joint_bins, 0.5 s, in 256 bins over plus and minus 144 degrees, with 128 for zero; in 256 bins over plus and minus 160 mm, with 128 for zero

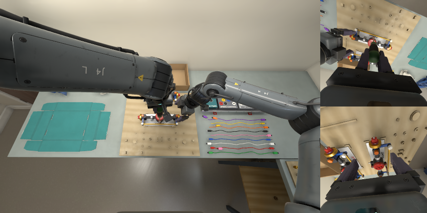R joints 82 40 -96 103 -63 1 62, 467 -103 135, 0 34 -94, -100 1 0, 94. L joints 139 -4 -137 108 -29 34 -154, 425 2 272, 0 0 -100, -11 99 0, 28. Torso joints 674. Base. Head 0 66. Camera 220 0 764, 41 0 -91, 0 -100 0

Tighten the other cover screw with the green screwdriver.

128 128 128 128 128 128 128 254 124 132 134 127 117 128 155 0 128 128 128 128 128 128
